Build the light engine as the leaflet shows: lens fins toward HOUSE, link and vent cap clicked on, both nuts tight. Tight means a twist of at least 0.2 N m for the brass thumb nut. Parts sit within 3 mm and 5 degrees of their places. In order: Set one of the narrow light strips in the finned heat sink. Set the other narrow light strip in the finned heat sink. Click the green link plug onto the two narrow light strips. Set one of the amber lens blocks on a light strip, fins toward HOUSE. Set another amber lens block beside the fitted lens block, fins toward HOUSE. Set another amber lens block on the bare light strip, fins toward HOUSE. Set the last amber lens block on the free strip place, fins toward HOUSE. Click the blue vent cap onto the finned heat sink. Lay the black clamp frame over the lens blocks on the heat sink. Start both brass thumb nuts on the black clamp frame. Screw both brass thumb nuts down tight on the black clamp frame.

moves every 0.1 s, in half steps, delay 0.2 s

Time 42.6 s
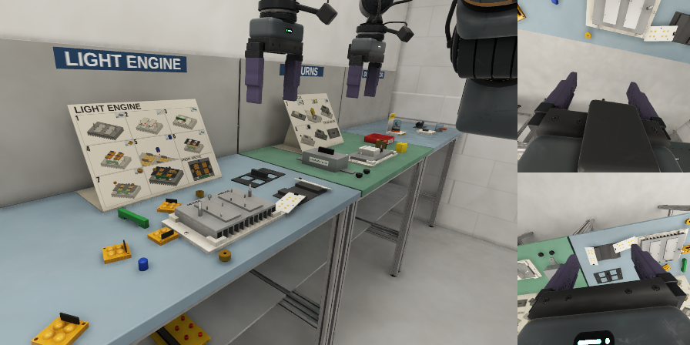C519 R567513451500600500432500426094e632413486 L508513396500600500568500574094e532432326

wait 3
Re496496502 Le496496500
R500502500 L500502500
Re490490502 Le494490501
Re490486502 Le494488501
Re488484503 Le491488499
Re486486504 Le491488499
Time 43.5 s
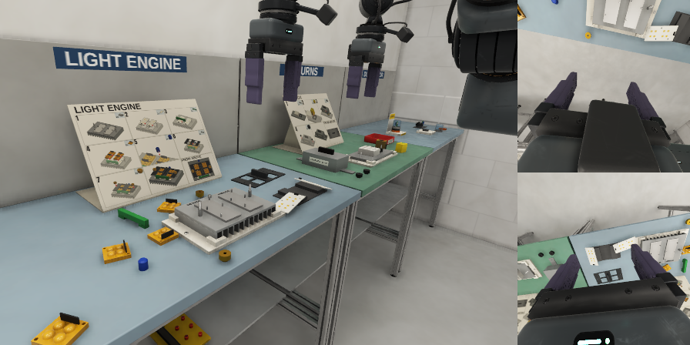C519 R567513451500600500432500426094e631412487 L508513396500600500568500574094e532431326

Re486484504 Le489484500
Re484482503 Le489484500
Re482480503 Le487482501
Re482480503 Le488480503
Re479480502 Le486478504
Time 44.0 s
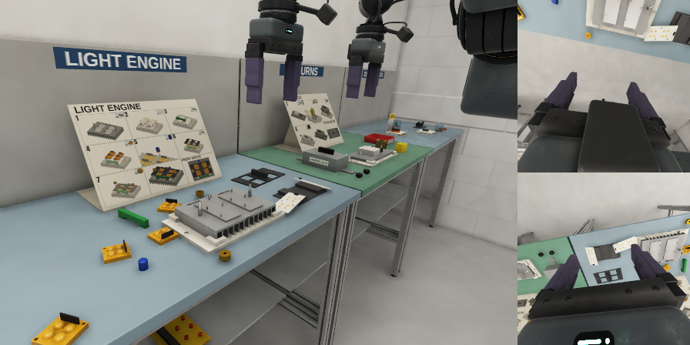C519 R567513451500600500432500426094e627408487 L508513396500600500568500574094e529427326

Re477478503 Le486478504
Re477478503 Le484476504
Re477478501 Le485474506
Re477478501 Le485474506
Re477478501 Le485476506
